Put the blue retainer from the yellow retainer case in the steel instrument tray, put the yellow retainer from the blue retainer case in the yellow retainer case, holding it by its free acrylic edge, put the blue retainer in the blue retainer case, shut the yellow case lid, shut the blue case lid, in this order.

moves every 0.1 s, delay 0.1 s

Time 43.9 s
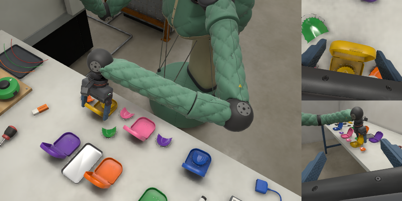C552 R420654517541507409414471459110e430752633 L447706397480594472418500558098e576687384

hold
L500498501
hold
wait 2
L501496502495500503500
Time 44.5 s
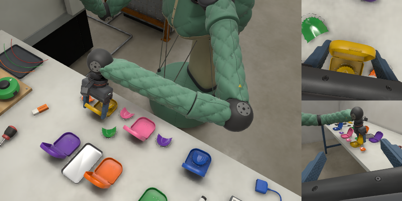C552 R420655517541507409414471459110e430752633 L447706397480594472418500558080e576687384

L502495503491500507500
R501498501 L503494504487500509500
L504495504486500510500
L503495505485500510500
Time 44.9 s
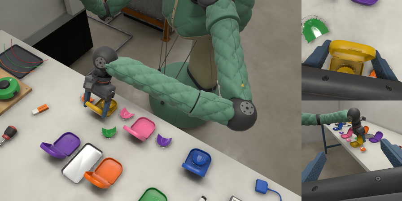C552 R420654516541507409414471459110e430752633 L448705398473588462418500558080e580686384

L503495505485500511500
L503496505485500511500
L504496505485500510500
L503496505487500509500
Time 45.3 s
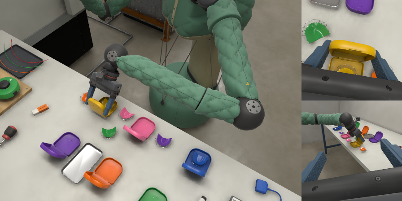C552 R420654516541507409414471459110e430752633 L449704400461573444418500557080e586685384

L502497505490500507500
L502498503494500504500
L501498502497500502508
hold
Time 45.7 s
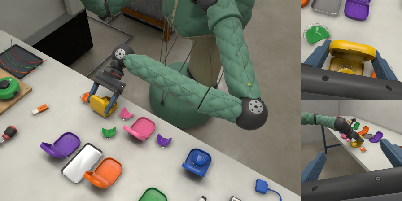C552 R420654516541507409414471459110e430752633 L450703401454559434418500558080e588686384

hold
hold
L500497500
L500492499
L499485499
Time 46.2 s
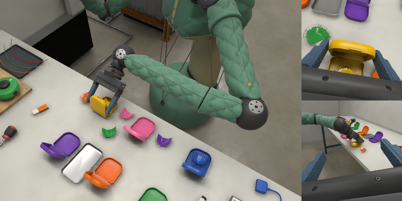C552 R420654516541507409414471459110e430752633 L450703401453558434418500557088e588686384

L498476498
L497472497
L498476497
L499484498
